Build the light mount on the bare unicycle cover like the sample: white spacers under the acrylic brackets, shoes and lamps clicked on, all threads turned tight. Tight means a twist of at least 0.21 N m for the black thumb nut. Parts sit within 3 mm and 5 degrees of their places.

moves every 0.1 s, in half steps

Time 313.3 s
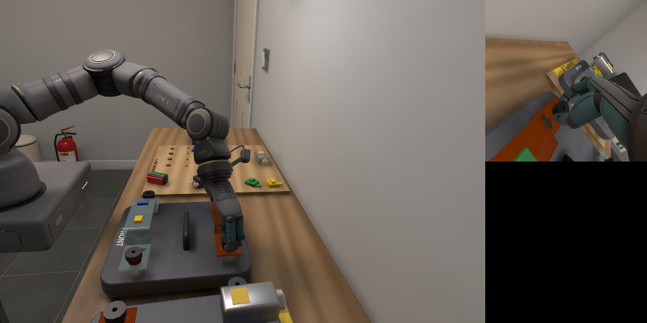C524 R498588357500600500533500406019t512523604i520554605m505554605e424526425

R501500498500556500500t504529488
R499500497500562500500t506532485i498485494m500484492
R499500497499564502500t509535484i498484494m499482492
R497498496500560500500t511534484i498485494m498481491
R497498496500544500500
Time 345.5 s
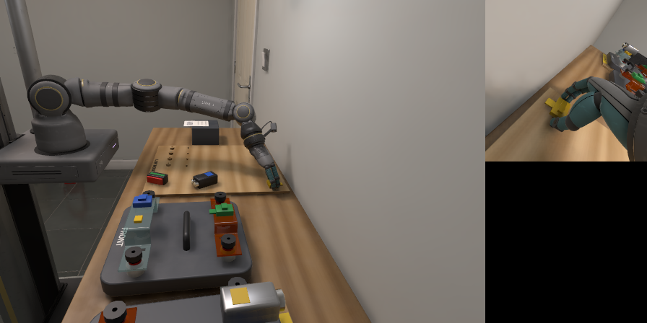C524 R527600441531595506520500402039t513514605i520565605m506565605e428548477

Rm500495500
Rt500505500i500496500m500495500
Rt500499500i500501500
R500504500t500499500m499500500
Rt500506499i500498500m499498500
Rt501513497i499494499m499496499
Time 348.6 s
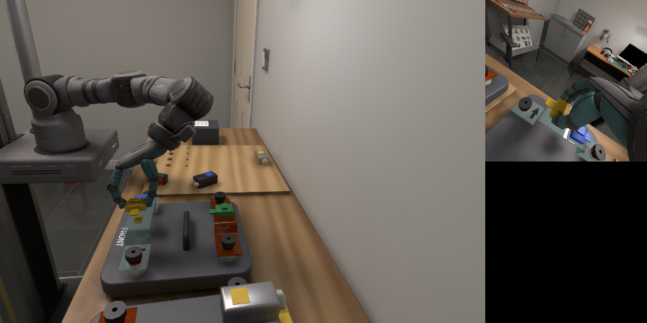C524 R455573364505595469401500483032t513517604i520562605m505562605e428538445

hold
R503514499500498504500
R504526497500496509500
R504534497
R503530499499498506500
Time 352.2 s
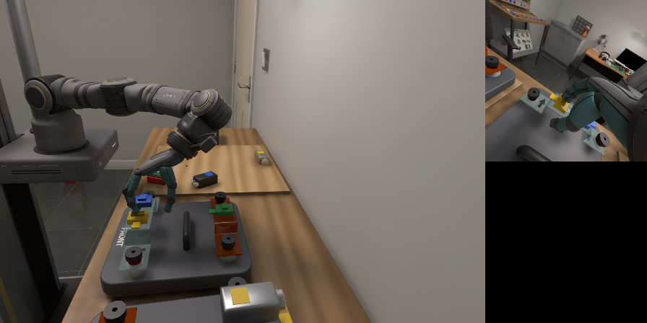C524 R461577365500595468402494482043t513511604i520567605m506566602e425541435

R504532497m499502503
Rm498503504
Rm498503505
Rm498504506
Ri499501500m497505506
Rm497506507
R507524495t500497500i499504500m497509507
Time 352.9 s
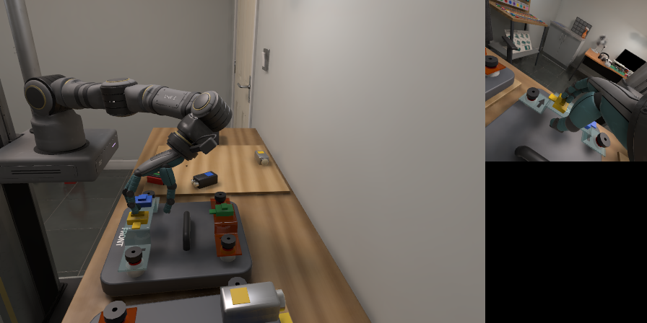C524 R461578365499595467402493482042t513511604i520567605m506565602e425541435

R507510495t500492500i500510500m496517506
R506492497t500486500i500514500m495526504
R501472510506504494500t500489500i500510500m494528502
R491456529507508495500t500493500i500505500m495527499
R481460574509514496500m501503498e527478591
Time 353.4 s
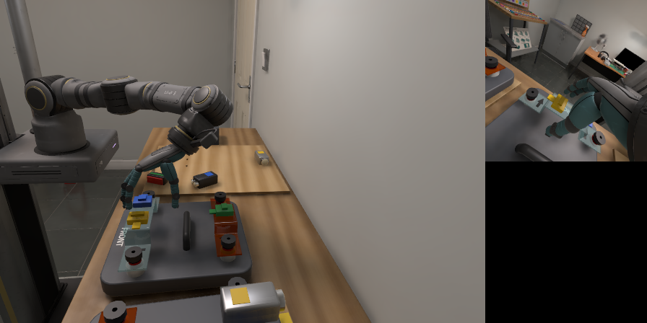C524 R461574367500595470401495484075t513498604i520581605m501592607e426539436

R472484612513520498500m504492499
R465514641517526498500m504489499
R460530654519528499500
R458542657522530498500m501496500e494474630
R457548659520530497500e480458622
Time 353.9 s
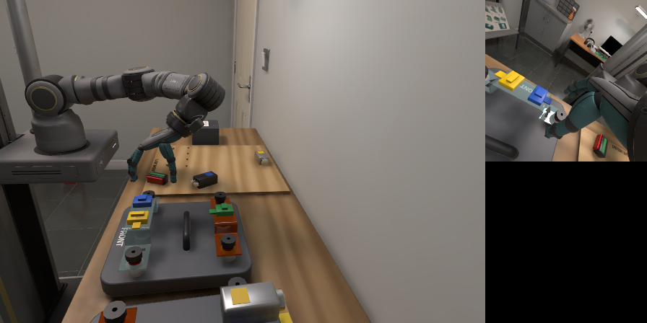C524 R455575394498598481400498500072t513497605i520581605m505582605e429536464

R457552659520530497500m500499500e470446607
R456552661520530497500e463448599
R457550659520530497500e458458591
R458548653521528496500e458472584
R465548625515524497500
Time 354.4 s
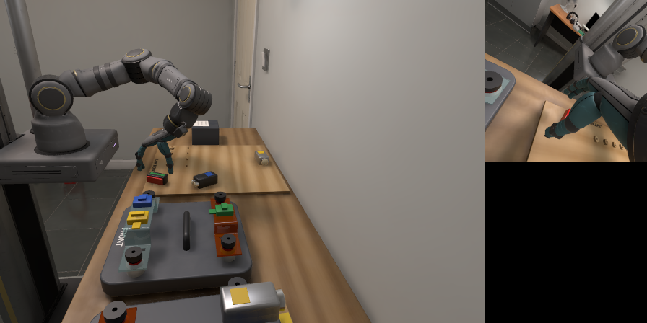C524 R446586427499600494402500521071t513497605i520581605m505581605e422527485

R474546591513518498500
R485532551
R494518524
hold
hold
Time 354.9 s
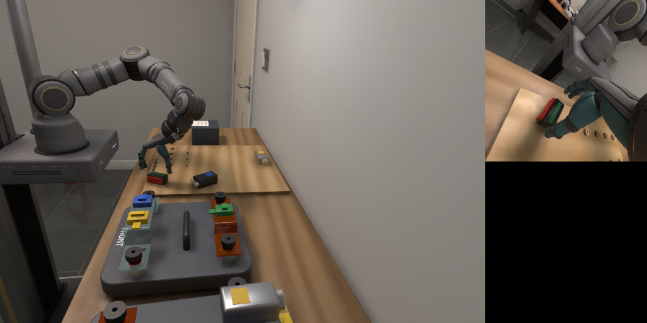C524 R442592439500600500404500529071t513497605i520581605m505581605e418526491

hold
hold
hold
R501500498
R502500497
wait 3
R500514500t500503500i500497500m500497500
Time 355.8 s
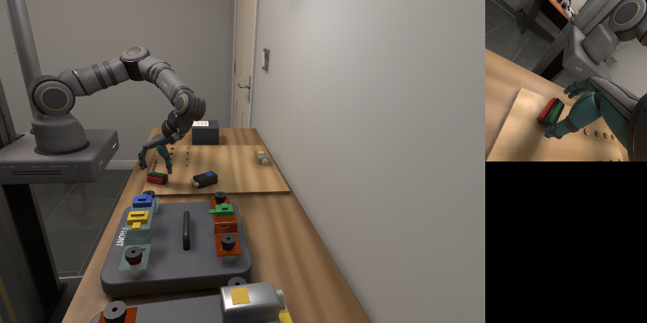C524 R442592439500600500404500529071t513497605i520581605m505581605e419526491

R501528503501502498500t500505500i500495500m500495500
R501536503i500495500m500495500
R500532500t500504500i500495500m500495500
R501520498t500504500i500495500m500495500
R501512498t500505500i500495500m500495500
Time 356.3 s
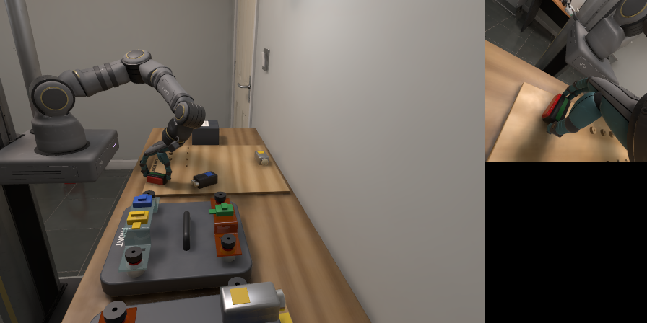C524 R442598439500600500404500529058t513503605i520574605m505574605e420528491

Ri500495500m500495500
R500502500t500504500i500495500m500495500
Rt500503500i500499500m500499500
Rt500512500i500496500m500496499
Rt501521498i500492499m500492498
Rt501523497i499490499m500490498
R501494498t502523497i499488499m500488498
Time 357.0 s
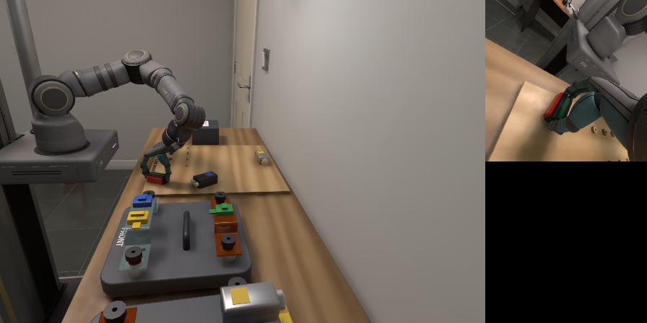C524 R442599439501600500404500529051t513507605i520571605m505571605e420529491

R502484497500498500500
R514464483500484500500
R530448462500466500500
R558438429500434500500
R582436399500408500500
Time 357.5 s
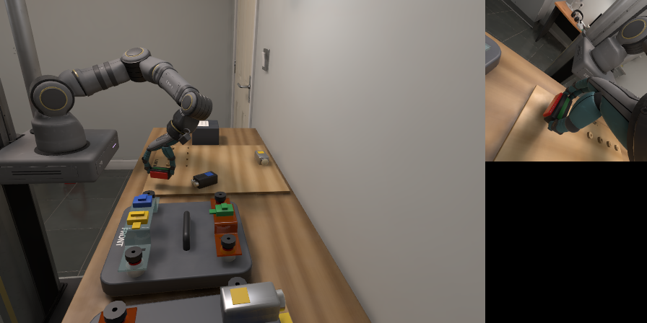C524 R448590432501600501400501507050t513507605i520570605m505570605e420527488

R600436379500388500500e527506444
R607436370500380500500
R611438367498376499500
R611442367498376499500
R611450367498374499500
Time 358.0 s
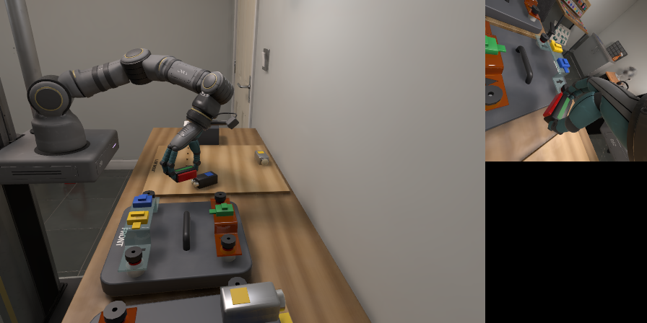C524 R470578406500600501429501430050t513507605i520570605m505570605e425526475

R611458367498376499500
R611466367499376497500
R606472371497382496500
R587482393497400496500
R565488422497426496500
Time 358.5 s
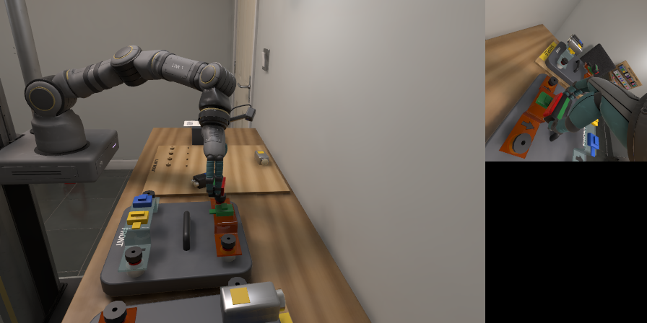C524 R491572381499600500503500400050t513507605i520570605m505570605e426524457

R539494455499456497500
R519496478
hold
hold
hold
hold
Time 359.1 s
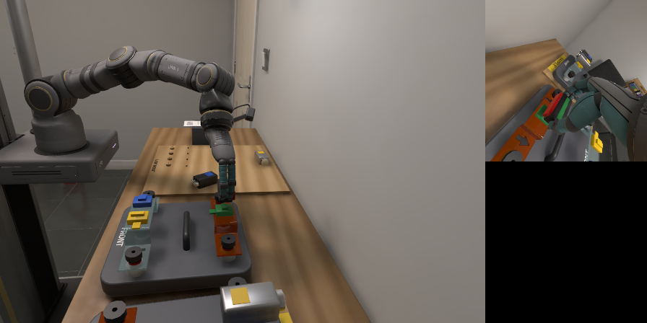C524 R495571377500600500516500401050t513507605i520570605m505570605e426525450

hold
R499514502
R501528503
R501536503
R502532501
R500524500
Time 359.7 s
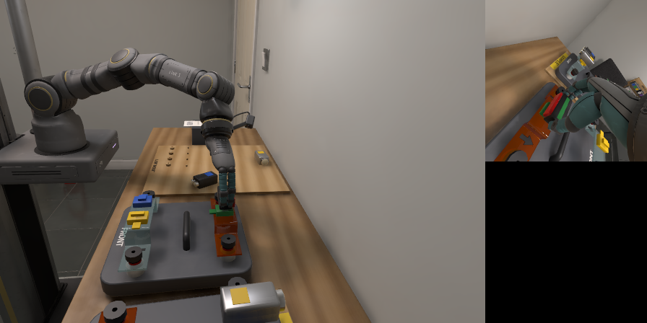C524 R495575377500600500516500401050t513507605i520570605m505570605e426526451

R500518500t500523496
hold
R500506500
hold
hold
R500504500499498502500t502528495i499486498m500486497
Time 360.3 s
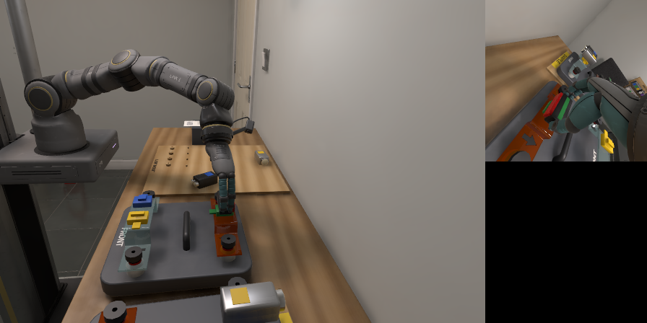C524 R495578377500600500516500401050t512507604i520570605m505570605e427527451

R500508500t504541489i499479497m499480495
R500512500500496500500t504543487i498478496m499479494
R500516500500496500500t504545485i498476495m499477493
R500520500
R500524500502498501500
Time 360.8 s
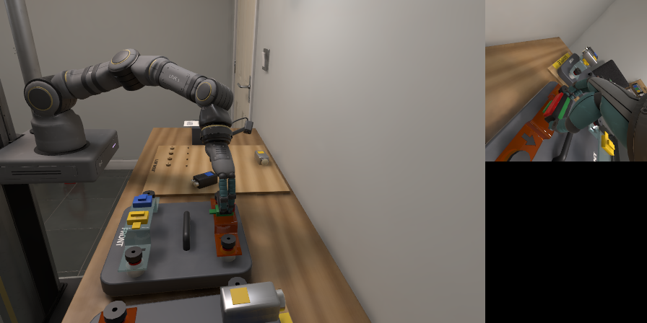C524 R495579377500600499518499402049t512508604i520570605m505570605e427526452

R500528500
R501530498
hold
hold
R500528500
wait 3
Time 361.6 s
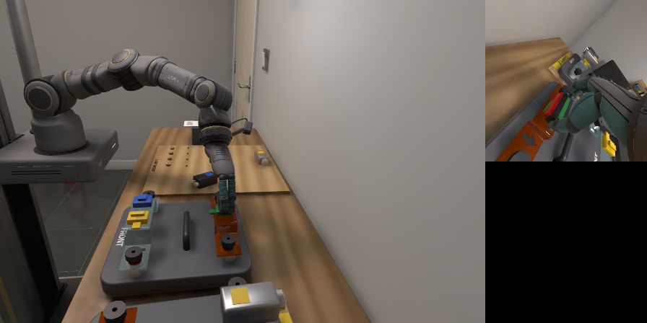C524 R495579377501600500519499402049t513508604i520570605m505570604e427527452

R500516500e504510505
R500504500
R500496500
R500492500
R500492500
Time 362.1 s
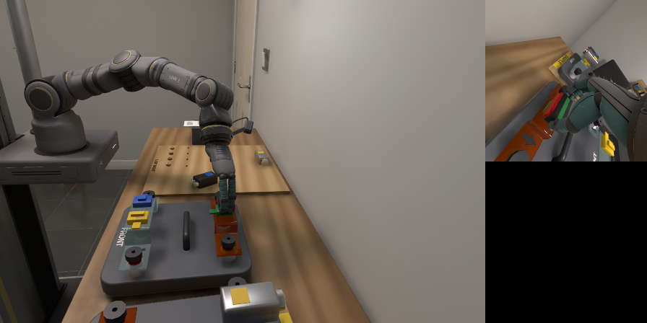C524 R495579377499600500519501402049t513508604i520569605m505570605e427527452

R500492500
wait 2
R500496500t502525496i499488499m500488498
R500500500t500501500i500500501m500499500
Rt500499500i500501500m500501500
Rt500499500i500501500m500501500
Rt500499500i500502500m500502500
R497496501t500498500i500502500m500502500
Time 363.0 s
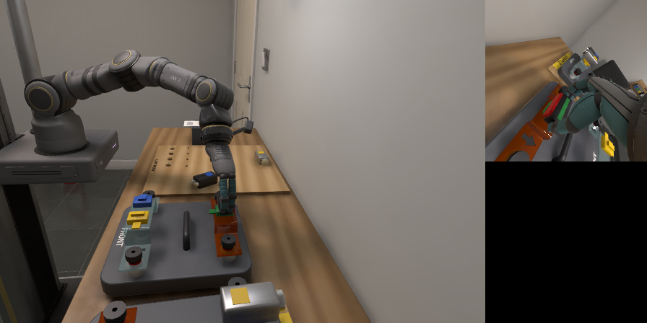C524 R495578377500600500519500402055t512504604i520572605m505572605e427527452

R497476501t500492499i500508500m500508500
R497456501t500493500i500508500m500509500
R500458500t500497500i500505500m500505500
Ri501500500m501500500
Rt500502500i500498500m500498500
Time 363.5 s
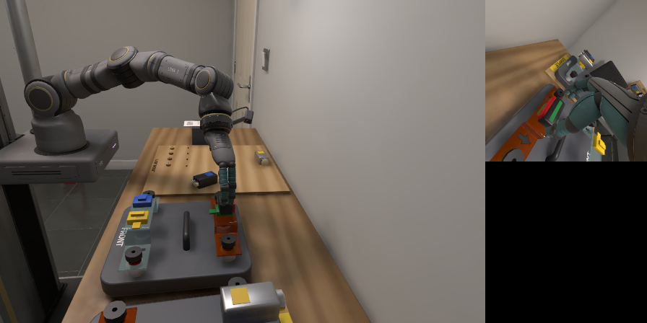C524 R495573377500600500519500402068t512498604i520579606m505580605e426525451

Rt500502500i500499500
hold
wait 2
R495488518500496500500t500503500i500498500m500497500
R488478542500490500500t500506500i500496500m500495500
R478478584500480500500m500495500
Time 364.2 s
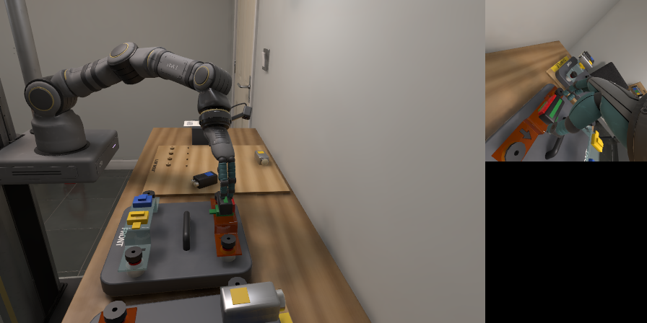C524 R494570381500600500522500402059t512504604i520576606m505575605e425522454

R468490619500474500500t500505500i500496500m500495500
R459516647500468500500t500501500i500501500m501500500
R456536656500464500500t501511500i500495500m500495500e434436621
R455556658501464503500t500501500i500499500m500499500
R455566658501464503500t500509500i500496500m500495500
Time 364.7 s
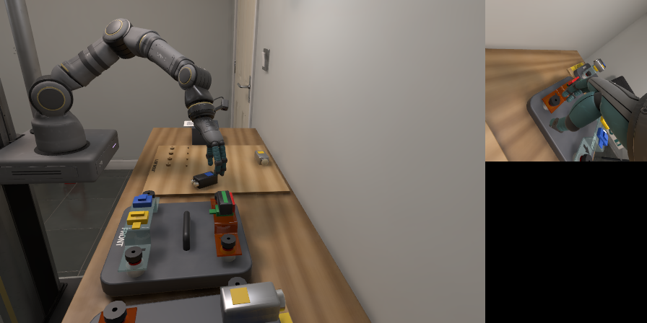C524 R486575411500600500544500410048t513511605i520572606m505570605e414508478

R456572656501464503500t500496500i500499500m500501500
R458570648502466501500
R464568622502472501500
R474562588500480500500
R484544549
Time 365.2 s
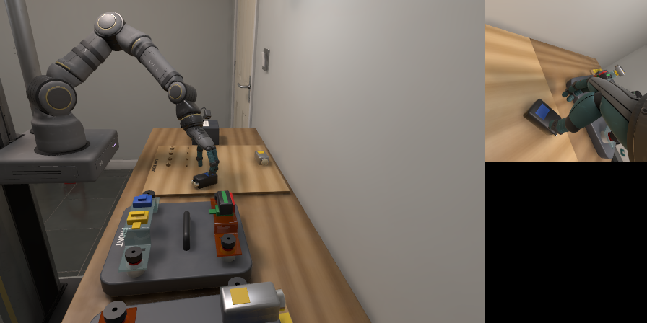C524 R478589437500600499562499422050t513508605i520571606m505571605e402504491

R495524522
R499506506502498501500
hold
hold
R501500498
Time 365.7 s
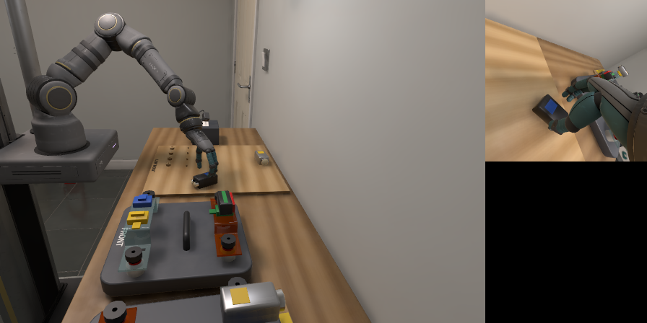C524 R478591439500600500563500423051t513508605i520571606m505571605e402504492

R501508498t500505500i500496500m500495500
R502522497
R502532497t500505500i500496500m500495500
R502534497t500504500i500495500m500495500
R501528498t500504500i500495500m500495500
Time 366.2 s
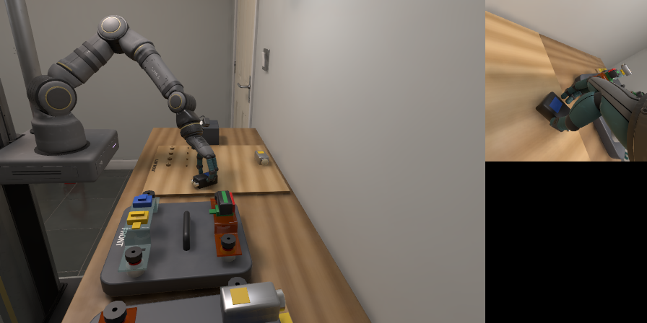C524 R478595439500600500563500423040t513513605i520566606m505565605e404506492

R501518498t500504500i500495500m500495500
Rt500504500i500494500m500495500
R500502500501500498500t500501500i500494500m500497500
Ri500499500m500499500
Rt500510499i500496499m500496499
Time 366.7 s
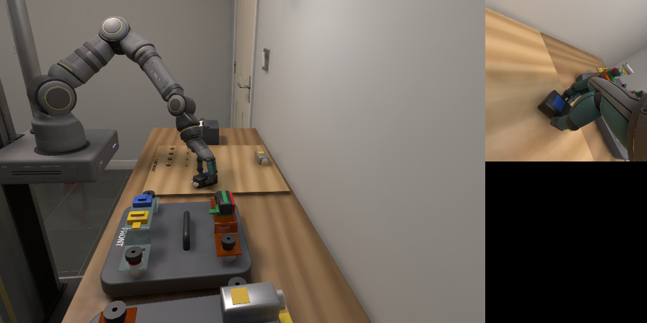C524 R478598439500600500563500422034t513514605i520560606m505560606e405506492

Rt501519496i499493498m500493497
Rt502524494i499490497m500490496
R501496498t502522494
R501490498t502523494i499488497m499488497
R497472489500504500500
R489450471500508500500
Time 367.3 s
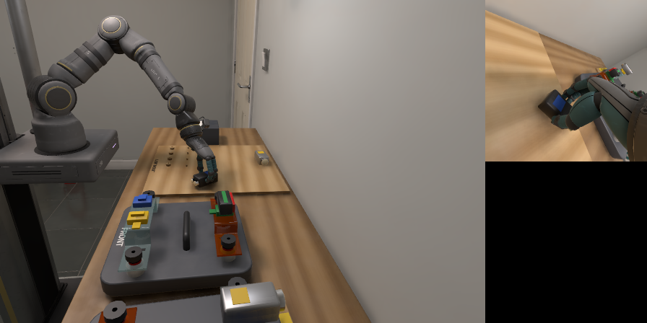C524 R478595438500600500562500422030t513517605i520560605m505560606e404506492

R474432435500516500500
R457424396500524500500
R444424366499532502500
R437424350499536502500
R436426345499538502500
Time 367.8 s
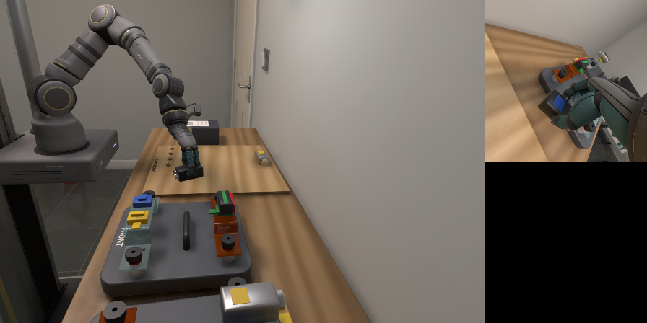C524 R468580415500600500546500411030t513517605i520560605m505560606e401499485

R435428342500538500500
R437436343500538500500
R436444345500538500500
R444458363499534502500
R453474391499526502500
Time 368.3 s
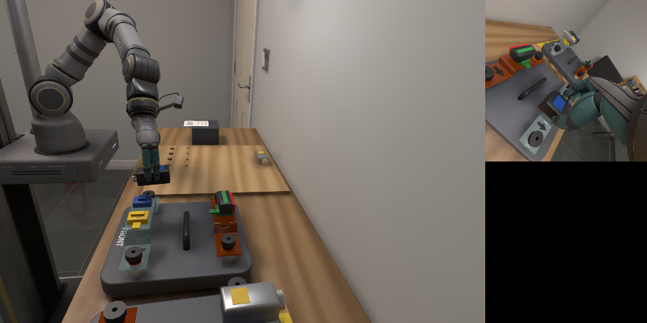C524 R455568384500600501522501402030t513517605i520560605m505560606e405497472

R471486429499516502500
R486494464498508499500
hold
hold
hold
hold
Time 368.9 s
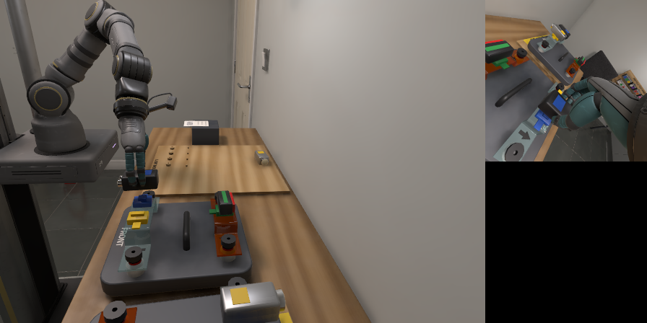C524 R453567377500600500517500401030t513517605i520560605m505560606e407498468

hold
R500514500501500503500
R500528500502498505500
R500536500
R501532498
R500524500
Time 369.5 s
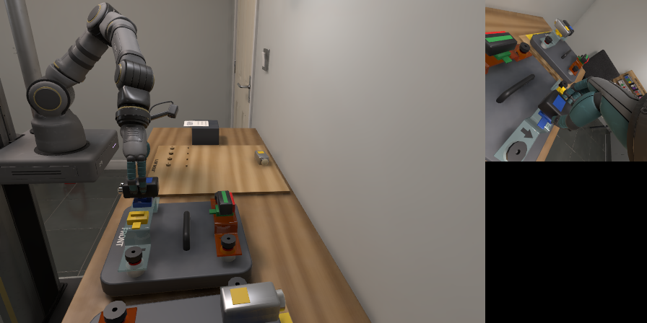C524 R453571377498600500517501402030t513517605i520560605m505560606e409500467

R500518500
R502512501
hold
hold
hold
R500504500500498500500t504533487i498483495m500484493
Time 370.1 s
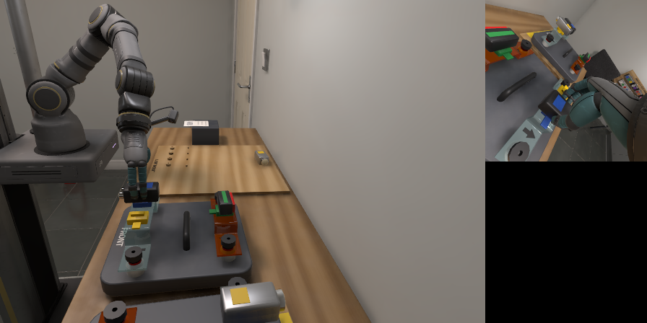C524 R453574377498600500517501402030t513517605i520560605m505559606e410500466

R500508500t505541481i497479493m500480490
R500512500500496500500m499479490
R500516500t505542480i497478492
R500520500
R500524500
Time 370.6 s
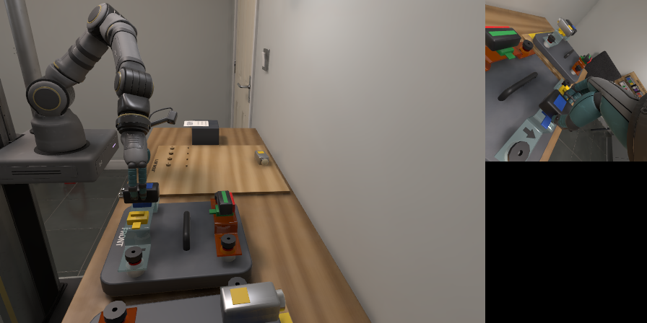C524 R453575377498600500519500402029t513517604i518559605m504559605e410500466

R500526500
R500528500
R500528500501500503500
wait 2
R500514500
R500504500
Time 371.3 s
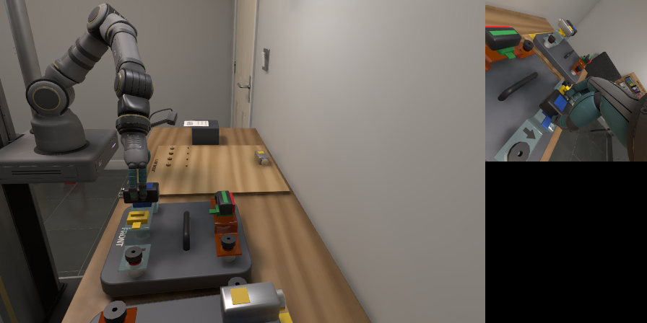C524 R453575377498600499520500402029t513517604i518559605m504558604e410500466

R500496500e501502507
R500490500e501500507
Re502500505
hold
hold
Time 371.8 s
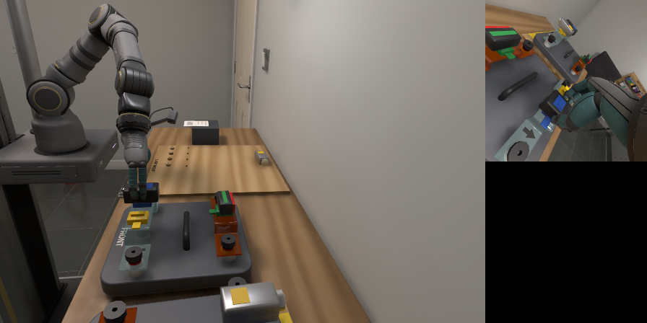C524 R453575377497600500520501402029t513517604i518559605m504559605e410500467

hold
R498496499t502523493i500488497m501489496
R498500499t500501500i500499500m500499500
Rt500499500i500501500m500501500
Rt500499500i499502500m499502500
Rt500499500i499502500m499502500
R502496501t500498500i500503500m500502500
R503468504500498500500t500492499i501508500m500508500
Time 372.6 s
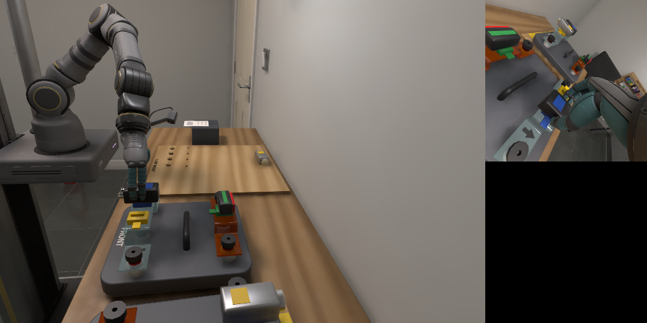C524 R452575377497600500520500402035t513513605i518562605m503561605e410500467

R508440511500494500500t500492499i501511500m501510500
R524440539500484500500t500495500i502507500m501508500
R543464570500472500500
R568492604500456500500m501501500
R581510626501446498500t500501500
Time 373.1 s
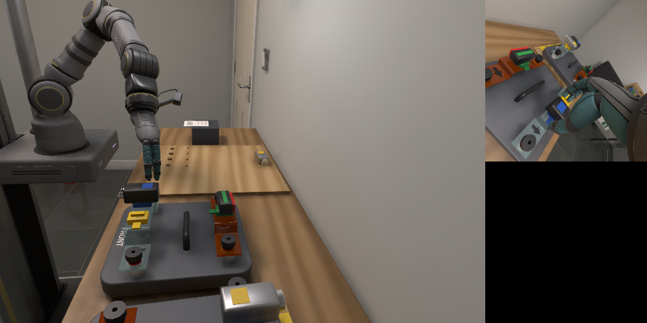C524 R458566387498600499533500406052t513507604i520571605m505571605e404496471

R590518638501440498500
R592526643501440498500
R594528644501440498500
R592528643503440499500
R592526643503440499500
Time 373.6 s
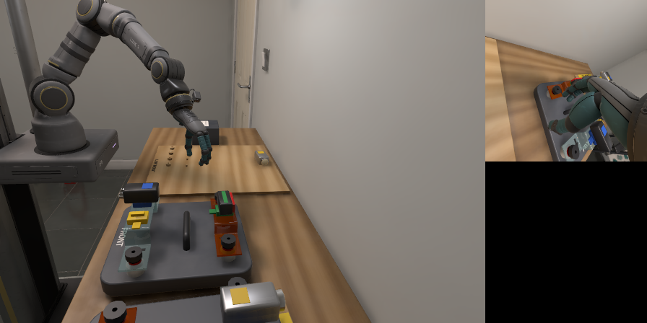C524 R477571416499600499569500428051t513507604i520571605m505571605e399493475

R592524643503438499500
R592526643501438498500
R592528643501438498500
R590532642501440498500
R593538641503440499500
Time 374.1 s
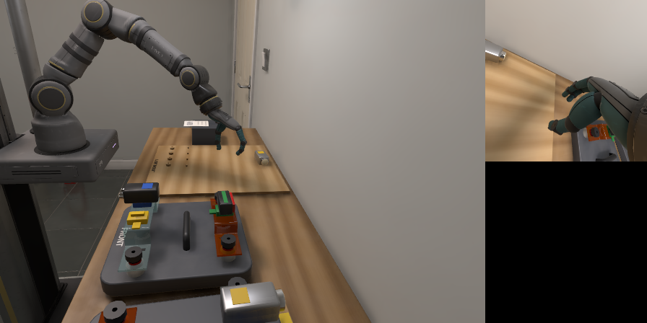C524 R496577446499600498593500464051t513507604i520571605m505571605e403496475

R593542641503440499500e559550496
R593544641503440499500e564562497
R591544640503440499500e568576497
R588544634503442499500
R574544610503452499500
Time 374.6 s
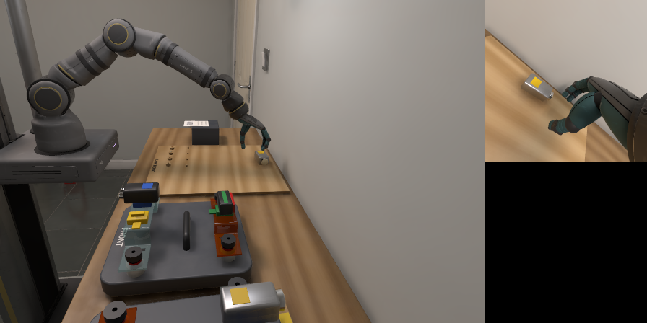C524 R515585475499600499600501506051t513507604i520571605m505571605e416510474

R554542580503464499500
R530530544503480499500
hold
hold
R501500498501500498500
